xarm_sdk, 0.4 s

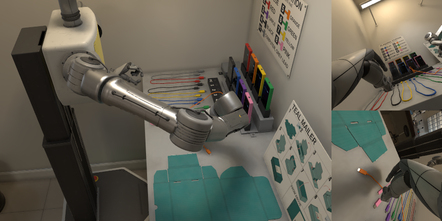R 511 -169 58, 18 44 -88, -98 0 -20, 7, tips 17 34 123, 18 68 124, 7 47 80, -10 43 72. L 283 236 93, 84 -31 -45, -48 -2 -88, 8, tips 17 -33 122, 18 -69 123, 7 -47 80, -11 -44 71. Base. Camera 237 -1119 1025, 9 75 -65, 99 -15 -4
right.set_servo_cartesian([511.2, -168.9, 57.7, -167.1, 25.5, -84.3])
right.set_gripper_position(60)
right.move_thumb(16.9, 34.1, 122.6)
right.move_index(18.1, 68.0, 123.9)
right.move_middle(7.0, 47.1, 80.3)
right.move_ring(-10.3, 43.1, 71.8)
left.set_servo_cartesian([283.3, 235.8, 93.2, -117.0, -9.4, -105.6])
left.set_gripper_position(69)
left.move_thumb(16.8, -33.1, 122.1)
left.move_index(18.1, -68.6, 123.3)
left.move_middle(6.8, -46.8, 80.1)
left.move_ring(-10.6, -43.5, 71.4)
base.move(0.0, 0.0, 0.0)

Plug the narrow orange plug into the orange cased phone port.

right.set_servo_cartesian([499.9, -207.8, 38.4, -176.0, 3.9, -71.8])
right.set_gripper_position(61)
right.move_thumb(16.8, 34.2, 122.6)
right.move_index(18.1, 67.0, 123.9)
right.move_middle(6.9, 47.2, 80.6)
right.move_ring(-10.3, 43.1, 71.7)
left.set_servo_cartesian([283.3, 236.2, 93.0, -117.0, -9.4, -105.7])
left.set_gripper_position(68)
left.move_thumb(17.4, -32.8, 122.2)
left.move_index(17.5, -68.7, 123.2)
left.move_middle(6.8, -46.9, 80.8)
left.move_ring(-10.6, -43.5, 70.8)
